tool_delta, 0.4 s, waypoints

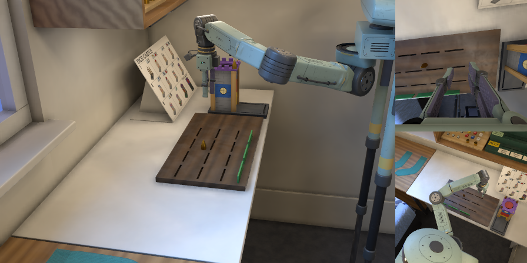R 20 589 1597, 0 100 1, 34 0 94, 32. Base. Camera 770, -1 43 90, 100 3 0

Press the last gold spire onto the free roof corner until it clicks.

R470375578500499538500
